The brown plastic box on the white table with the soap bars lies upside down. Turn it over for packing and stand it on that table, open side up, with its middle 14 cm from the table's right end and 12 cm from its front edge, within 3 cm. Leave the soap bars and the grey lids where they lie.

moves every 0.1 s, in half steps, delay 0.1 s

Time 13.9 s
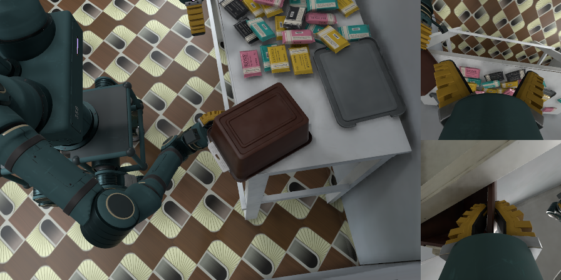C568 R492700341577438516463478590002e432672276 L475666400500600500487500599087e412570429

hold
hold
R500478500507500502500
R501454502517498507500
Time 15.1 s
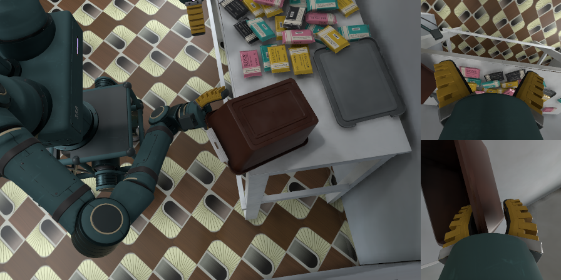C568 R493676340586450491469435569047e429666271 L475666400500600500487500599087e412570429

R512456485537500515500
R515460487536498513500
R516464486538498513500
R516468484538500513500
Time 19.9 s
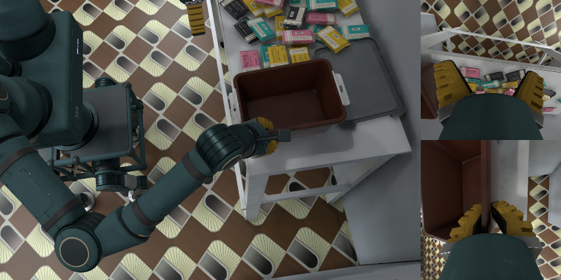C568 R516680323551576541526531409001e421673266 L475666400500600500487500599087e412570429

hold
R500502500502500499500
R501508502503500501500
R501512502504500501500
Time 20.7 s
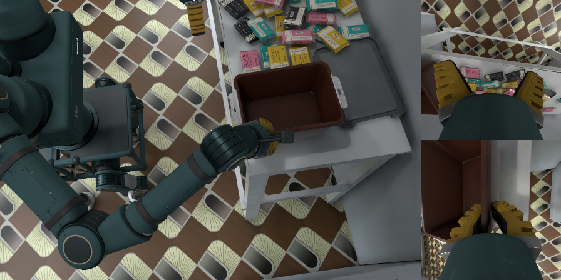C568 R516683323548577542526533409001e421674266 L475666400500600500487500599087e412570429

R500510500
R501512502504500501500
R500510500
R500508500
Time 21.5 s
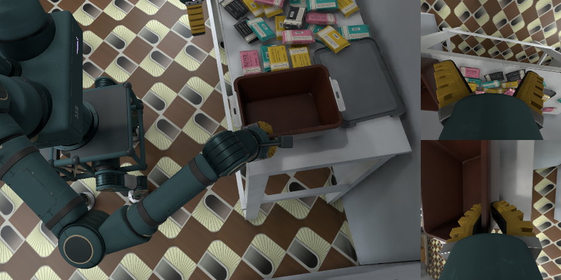C568 R516687323548576544525536410001e420676267 L475666400500600500487500599087e412570429

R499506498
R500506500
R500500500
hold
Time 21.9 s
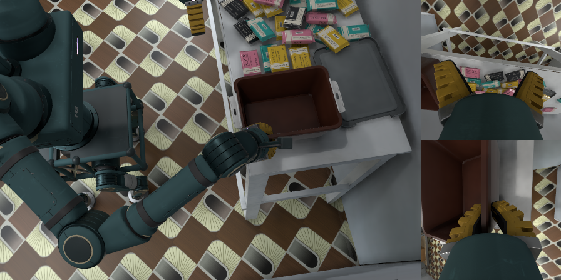C568 R516688323548576544525536410001e420677267 L475666400500600500487500599087e412570429

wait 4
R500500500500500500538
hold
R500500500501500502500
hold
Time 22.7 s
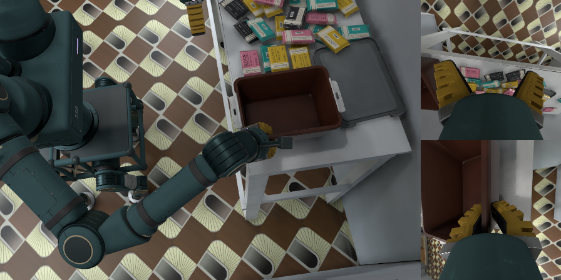C568 R516687323548576544525536410001e420677267 L475666400500600500487500599087e412570429

hold
hold
hold
R491486492
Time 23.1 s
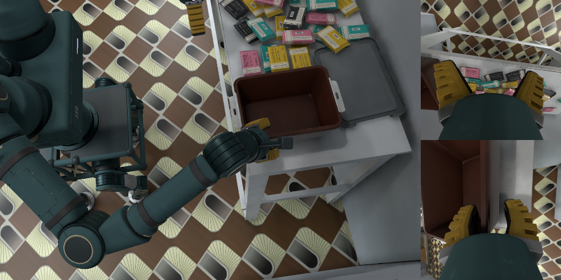C568 R516687323547576544525537410045e420676267 L475666400500600500487500599087e412570429

R480470483
R468452473
R458440468500500500540
R445434468e468478466
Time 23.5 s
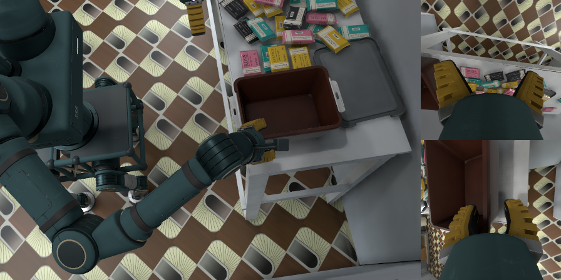C568 R512682320547576544525537410045e418674264 L475666400500600500487500599087e412570429

R434434471500498500540e462480466
R430442481500498500540e460482467
R435454488500500500529e463484472
R456472494e475492483
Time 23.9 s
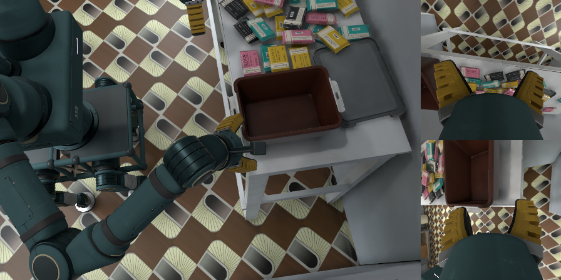C568 R499669314547576544525536410081e410669256 L475666400500600500487500599087e412570429

R482488497
hold
hold
hold
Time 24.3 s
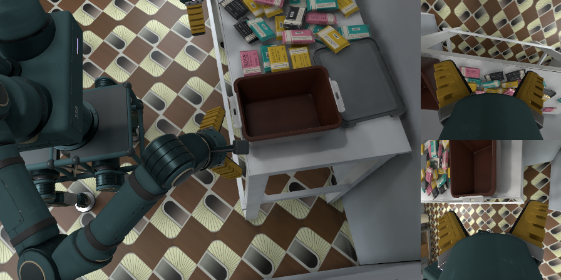C568 R494665313548576544525536410087e406668254 L476666400500600500487500599087e412570429

hold
hold
hold
hold
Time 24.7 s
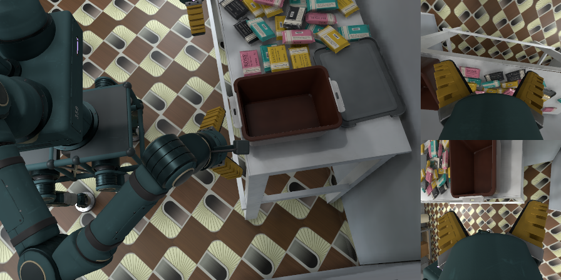C568 R494665313547576544525536410087e407668254 L475666400500600500487500599087e412570429

hold
hold
hold
hold
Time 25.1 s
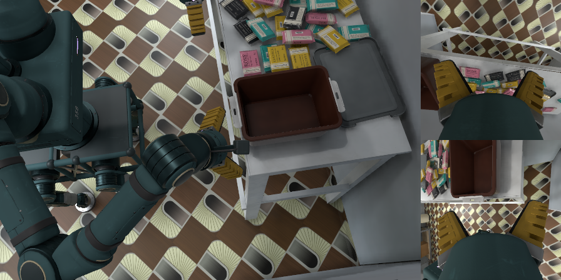C568 R494665313547576544525536410087e407668254 L475666400500600500487500599087e412570429

done
